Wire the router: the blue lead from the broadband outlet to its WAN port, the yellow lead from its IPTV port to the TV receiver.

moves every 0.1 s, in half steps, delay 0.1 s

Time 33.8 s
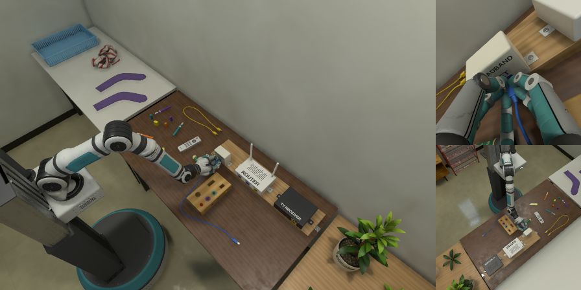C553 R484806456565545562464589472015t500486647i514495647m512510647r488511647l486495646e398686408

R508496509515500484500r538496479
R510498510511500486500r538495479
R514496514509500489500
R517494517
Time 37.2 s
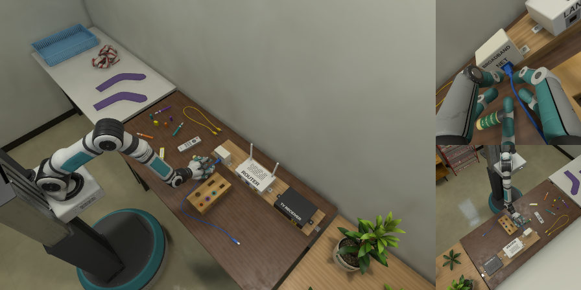C553 R475800447564547561463588471035t500475646i523493647m515521646r485520647l476492646e394677403

R496474479501504506500i499500500r501499500
R494452457501510514500t500503499i494502498m497496498r504495498l505501498
R498444436502518520500t500501500i499500500m500499500r501499500l501500500
R504454426501522524500t500501500i498501499m499498499r502498499l502501499
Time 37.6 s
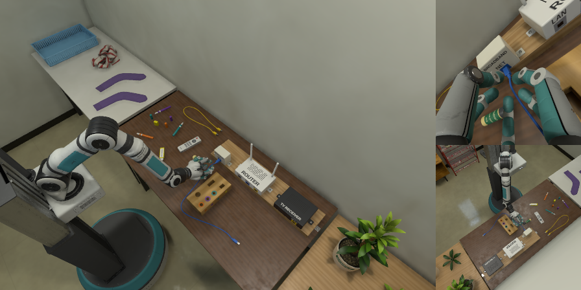C553 R474793441564551558456586474030t500476646i520493646m514519646r487518646l478493646e390672400

R509468425500524526500t500505498i493502497m496494497r504494497l507502497
R515480427500526526500t500499500i501500500m501501500r499500500l499500500
R517488431500528523500t500502499i497501499m498498499r502497499l503501499
R517490434498528522500t500498501i505498502m502503502r497504502l496499502
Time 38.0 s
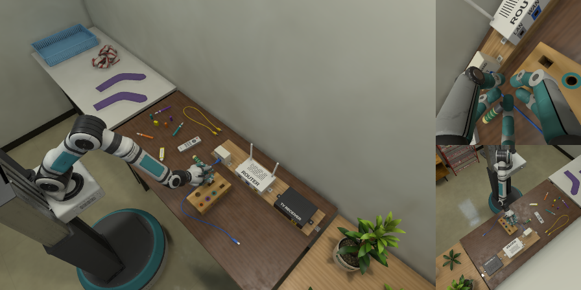C553 R477788424563562546437576484026t500478645i518494645m512517644r488515645l481494644e383663395

R518494437496530520500t500499501l497499502
R518496440492530519500
R517496444485528516500m501501501
R514496447480526512500
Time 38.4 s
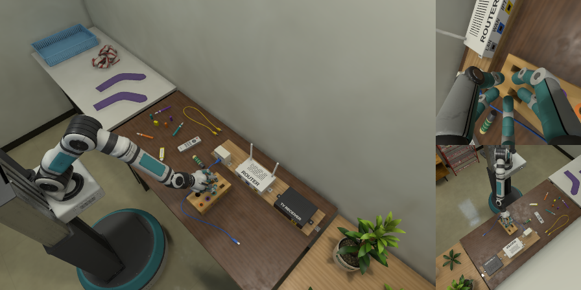C553 R481788411561573530424565496030t500477646i522493646m514519646r486518646l478493646e381661392

R512498456474522510500
R513500462471518507500
R512498466469516506500
R510498469471514507500
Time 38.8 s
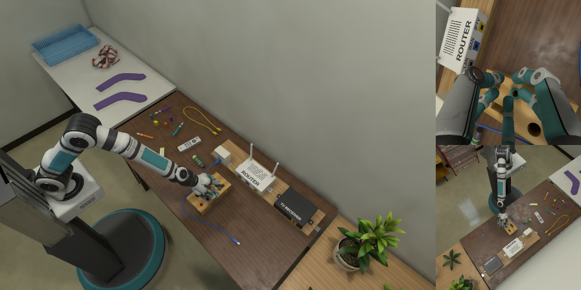C553 R484788401559581506419559497031t500477646i522493646m514519647r486519646l478493646e380660394

R510500469471516507500
R510502462472520506500
R515502456475526503500
R516504451478530498500
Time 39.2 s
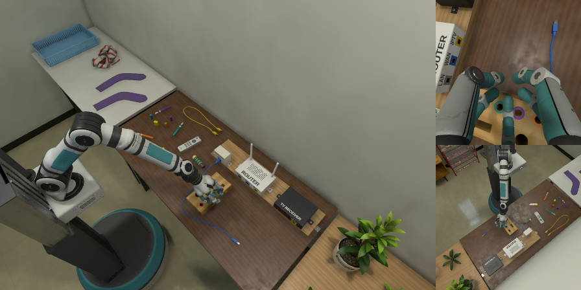C553 R487789392554582482416554496031t500477646i522493646m514519647r486519646l478493646e382662398

R516506449484530495500
R516508446486532491500
R517512441489532488500
R517520441489532486500
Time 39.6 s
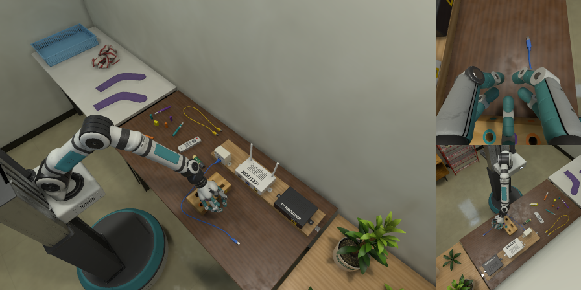C553 R490790380550577460419558509031t500477646i522493646m514519647r486519646l478493646e387668399

R517534441489530486500
R515548443489530486500
R512554450490526487500
R507552462490518490500
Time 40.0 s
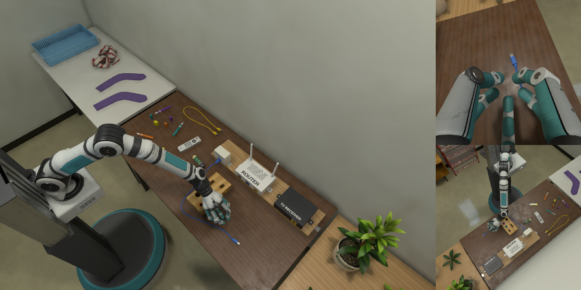C553 R494799367547568443429567521031t500477646i522493646m514519647r486519646l478493646e395679398

R502532478493510492500
R499510492
hold
hold
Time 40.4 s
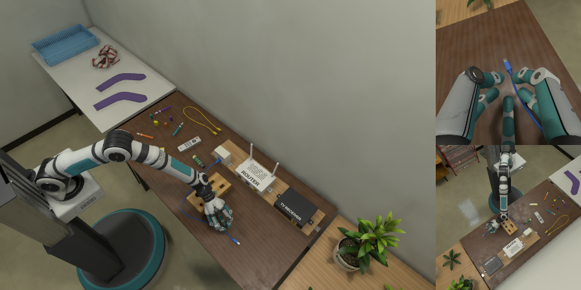C553 R495805363546564438433571523031t500477646i522493646m514519647r486519646l478493646e400687398

hold
hold
hold
R496498502
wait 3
R525508479500502500500
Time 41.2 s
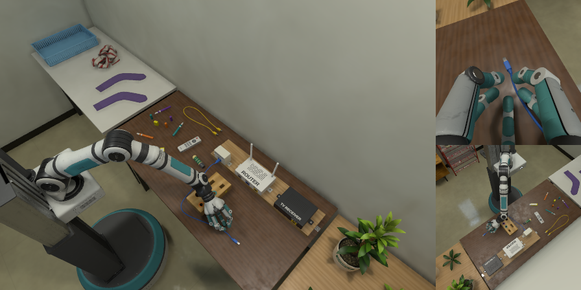C553 R495805363546564438433571523031t500477646i522493646m514519647r486519646l478493646e400687398

R552516458
R563522448500504500500
R556520453
R535520469
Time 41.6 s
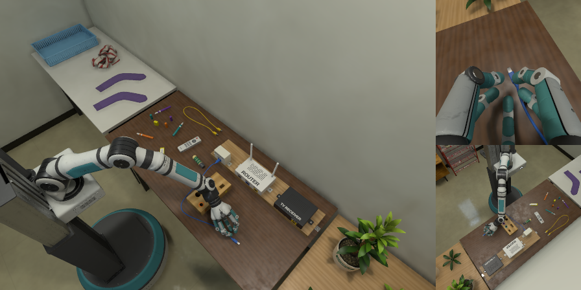C553 R504808356544564437433570525031t500477646i522493646m514519647r486519646l478493646e404696394

R513520487
R501514498
R498508499
R495506496
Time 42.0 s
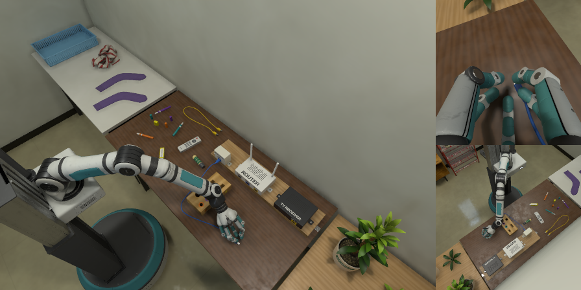C553 R509812352544564437433570525031t500477646i522493646m514518646r486519646l478493646e406703392

R491504492m499503501
R490502490
R489502488m499506502
R489502488503500497500r500502500
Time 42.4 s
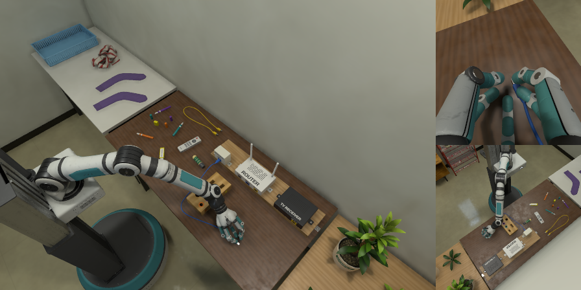C553 R508813351544564437434571525028t500476646i522493646m514515645r486517646l478493646e406703392

R488502490507500495500m500507503r500503501
R486502489512500492500m500508503
R486502489516500487500m500509503
R486504489518500484500r500503501
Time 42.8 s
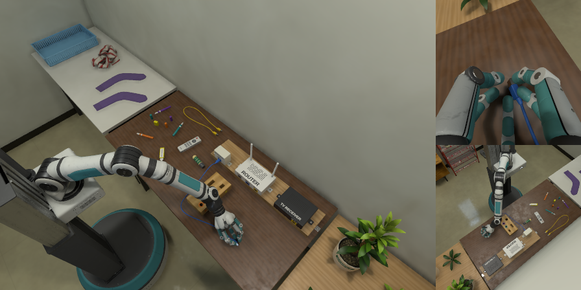C553 R507813349547565440436572528030t500476646i522493646m515517647r486518646l478493646e405700389

R484504487521500484500m498505501
R484504487521500484500m498502500
R486506489518500484500t500501500i499501500m499498499r502501500l501500500
R488506493512500492500t500504500i496502500m501498499r501500500l504501500
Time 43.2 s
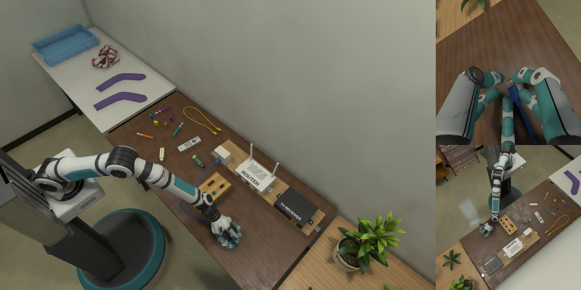C553 R505814347554567449445574538033t500476646i522493646m513522647r485519647l478493646e403695385

R491506495t500504500m501499500
R495504496501500498500t500504500i496501500l505502500
R495504496t500504500i495501500l505502500
R495504496t500504500l505502500
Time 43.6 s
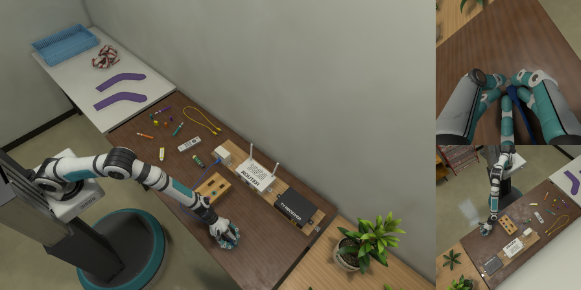C553 R503815346557567453448574543027t500481646i518494646m513517646r485517646l482494647e403694383

R495504496t500504500i495502500l505502500
R495504496t500504500i495502500l505502500
R495504496t500504500i495502500l505502500
R495502496t500504500i495502500l506502500
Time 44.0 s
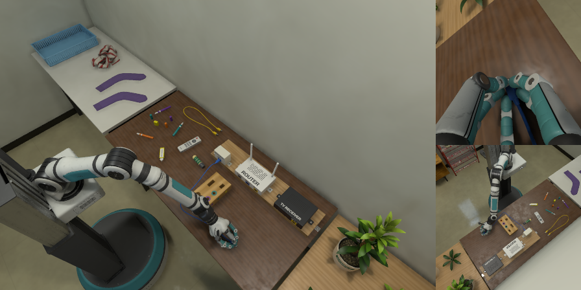C553 R503815346557567453448574543023t500486646i513496647m513516646r484516646l487496647e403694383

R495498496t500500499i498500498m500501500r504501499l503500498
R495486496t500498500i503499499m495495501r509495500l497498499
R497474497m494493501r510494500
R499460502m493493500r510493499
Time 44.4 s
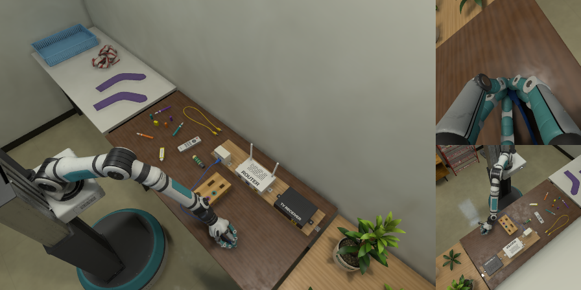C553 R503814345557567453448574543021t500487646i511497646m513516647r486516647l490497646e402693383

R497454503m492494498r510494498
R499454502m491495497r510495497
R497462500m490496496r510497496
R498476499m489496496r511497496
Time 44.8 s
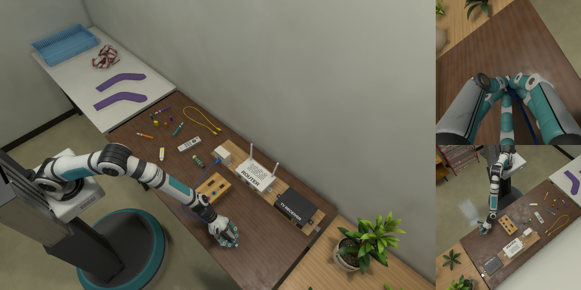C553 R503806345557567453448574542016t500486647i514496646m514511649r488511649l487495647e400687383

R498490499m489496495r511498495
Rm488496494r512498495
Rm487496494r512499495
Rr513499495
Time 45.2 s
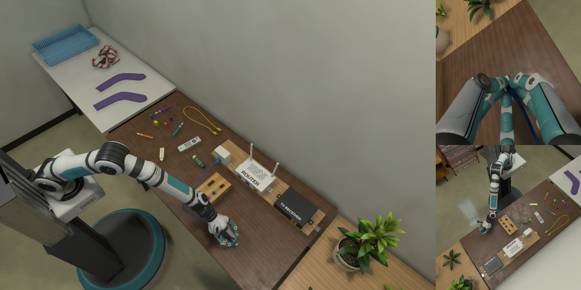C553 R503803345557567453448574542015t500486647i514496646m514510648r488510648l487495647e399686383

Rm486497494
R497496500r514499494
R498476509500496500500m485497493r514500494
R502448520500490500500m484497493r515500494
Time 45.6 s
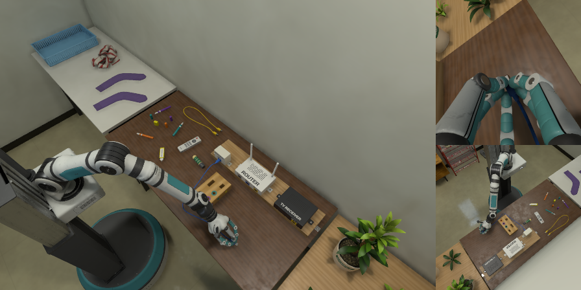C553 R503803345557567453448574542015t500486647i514496646m514510648r488510647l487495647e399685383

R506420531500484500500
R507404536500480500500m483497493r516500494
R506400541500474500500m482498493
R504402542500468500500r517500494
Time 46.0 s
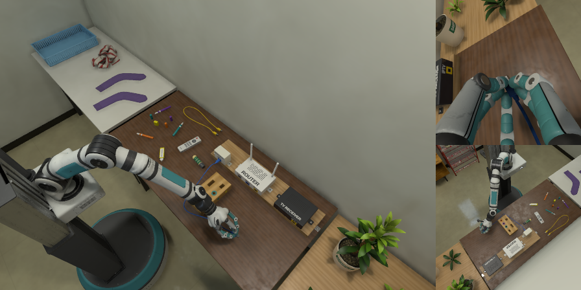C553 R504788351562567459444574536016t500486647i514496646m513510647r488511647l487495647e393675385

R503412541500464500500m481498492r518500494
R501424537502464501500m480498492
R499440536502464501500r519499494
R499448533501462498500m479498491r520499493
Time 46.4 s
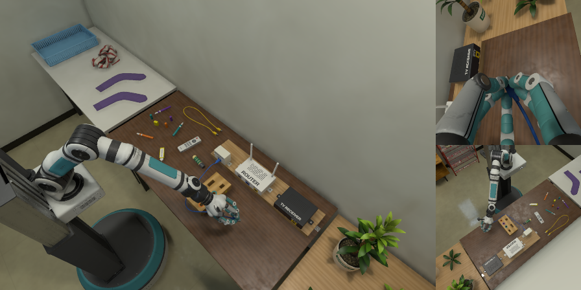C553 R506770361570567476436574521016t500486647i514496646m513511647r488512647l487495647e383663385

R498456532501462498500m478497491r521499493
R499458533500464497500m478497491r522498492
R501462540501464496500m477497491
R502464548501462496500r523498491
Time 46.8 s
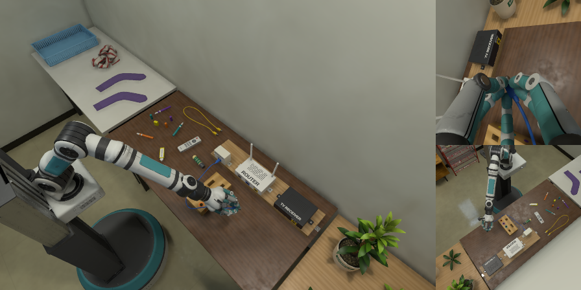C553 R506760368574567496433574503017t500486647i514496646m512512647r487513648l487495647e378659384

R505468558501462493500m476496490r524497491
R504474568501464493500r525497490
R508496579502464494500m475495489r525496490
R512520584504462495500r526496489
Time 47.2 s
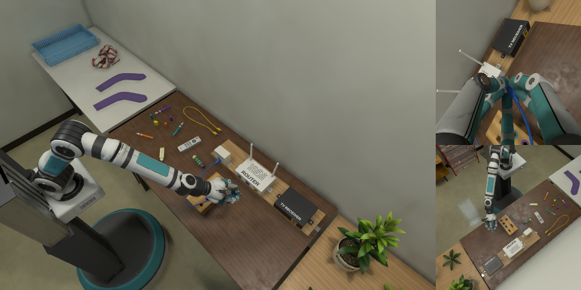C553 R508754381575564516438577486018t500486647i514496646m512513648r488514648l487495647e376657384

R514548581503464497500m474495488
R513568570501468498500r527495488
R512584558503472497500m473494487r527495487
R512594546503474497500r528495487
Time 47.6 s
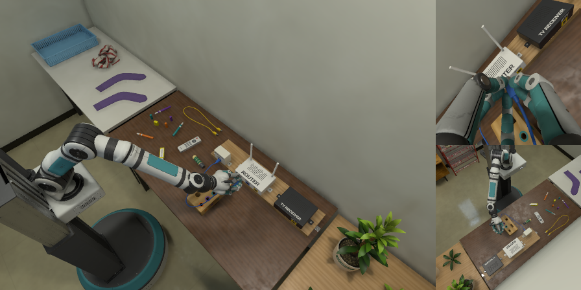C553 R511763399570562536445579471017t500486647i514496646m512513648r488513648l487495647e384665386

R509600533503476497500m472494486r528494486
R508602525503480497500m471494486r529494486
R509604520503484497500m471494485
R512602520504486495500m470494485r530494485
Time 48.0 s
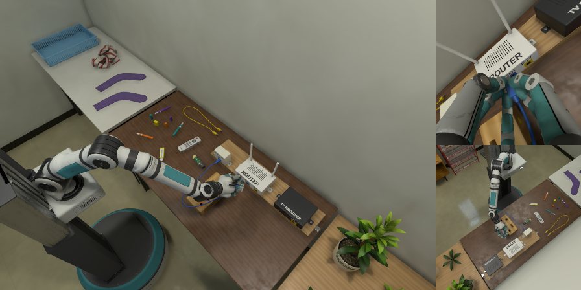C553 R513785408563560549452580464017t500486647i514496646m512513648r488513648l487495647e396681385

R510590519504490495500m470493484
R509572515503494497500m469493484r531493484
R505542509
R501514506m468493483r532493483
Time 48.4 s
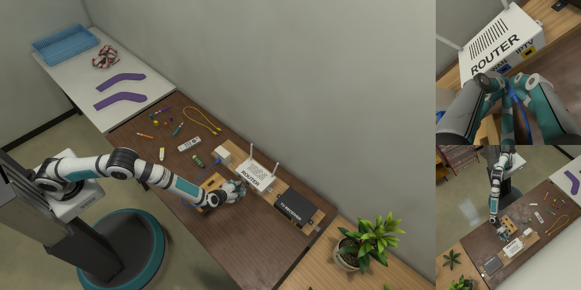C553 R516805412560557555457582462017t500486647i514496646m512513648r488513648l487495647e404698384

R499498502
Rm468493482r532493482
Rm467492481r533493481
R502496504r533492481
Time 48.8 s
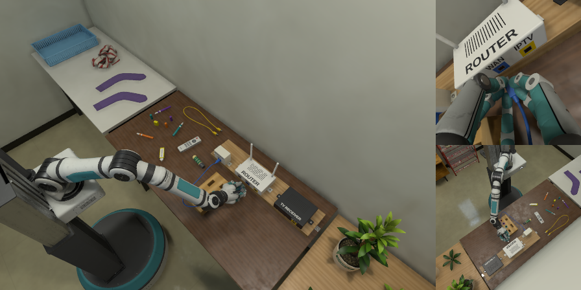C553 R516807412560557555457582462017t500486647i514496646m512513648r488513648l487495647e405701385

R510492510502504501500m466492481r534493481
R513492513503504503500
R510494513m465492480r534493480
R508496509r535493480
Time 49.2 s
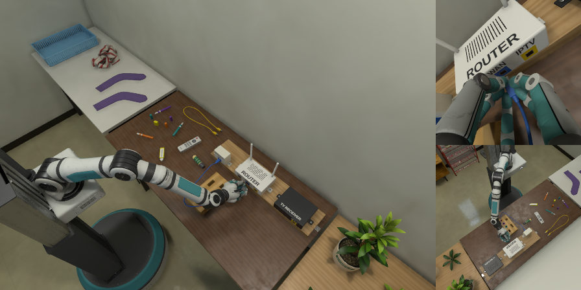C553 R518806414561557555456582463016t500486647i514496646m512512648r488512647l487495647e405701386

R505496507m464492479
R503496505r536493479
R503496505
R502496504501500498500m463492478
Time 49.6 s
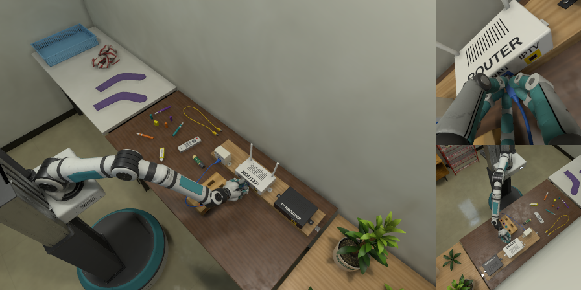C553 R520806416561557555456582464016t500486647i514496646m512512647r488512647l487495647e406703387

R500496503504500495500r537492478
R500494503505500494500m462492477
R502492504506500492500r538492478
R502492504509500489500
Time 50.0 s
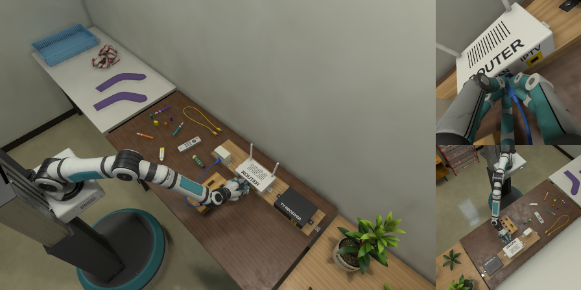C553 R521806416562555556457584465016t500486647i514496646m512512647r488512647l487495647e406703387

R503492505512500489500m461491476r538492477
R503492505509500489500
hold
Rm461490475r539491476
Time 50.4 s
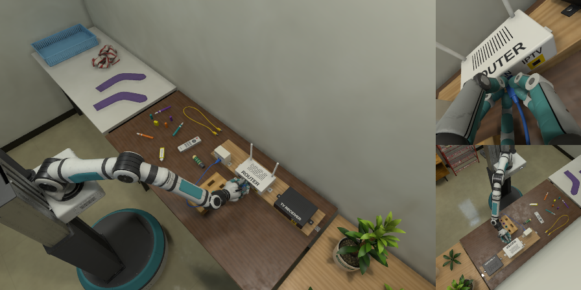C553 R521805417565547559463588470016t500486647i514496646m512512647r488512647l487495647e406705386

hold
hold
R502494504508500493500r539490475
R503496505514500486500m461489474
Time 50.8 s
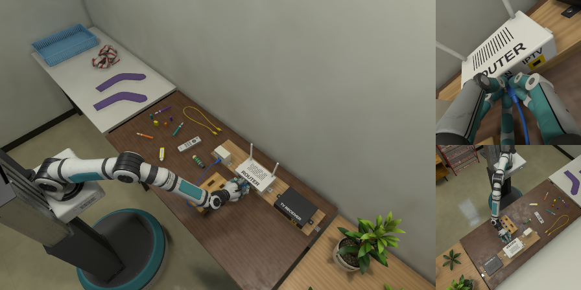C553 R521805417566546559464589471016t500486647i514496646m512512647r488512647l487495647e406705386

R503498505518500481500
R507496508518500478500r539489475
R510494510515500481500
R511496514510500488500m461490474
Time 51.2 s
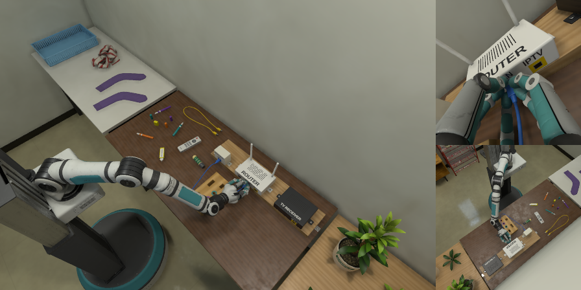C553 R522805417571531564475595481015t500486647i514496646m511510646r488511647l487495647e407711384

R511494514r540490475
R513492516504500495500
Rm461491475
Rr540489474
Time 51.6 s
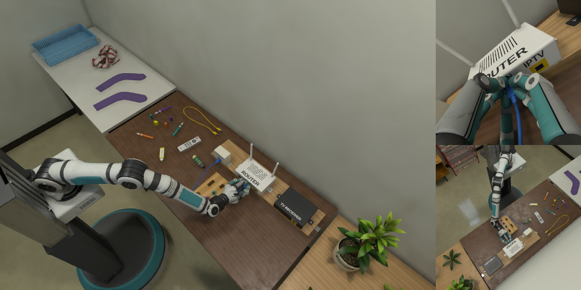C553 R522806418571527564477596485014t500486647i514495646m512509646r488511647l487495647e408715384

Rm461491476
R511490514
Rt500501500m467495483r533493482
R507492508t500504500i497501500m488501497r513499496l504502500
R499496502t500505500i496502500m495503500r506501499
R497498500t500505500i495502500m496503500r504501499l505502500
R497498500t500506500i495502500m496502500l506501500
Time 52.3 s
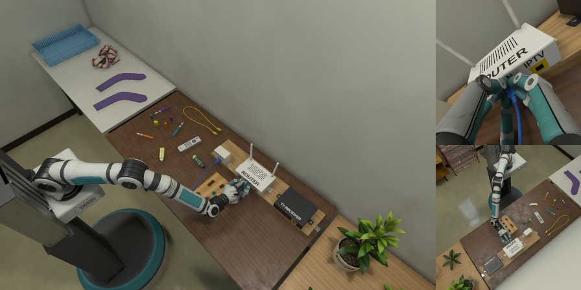C553 R522805418572527565478596485014t500489647i513496647m513510647r487512647l488497647e408715384

R497498500t500506499i494502499r504500499l508502501
R496498499t500503499i494501501m494497500r507497500l507501502
R496498499t500495498i502498498m494499499r506498499l497497497
R496498499t500489500i506497497m496502499r505501498l492496496
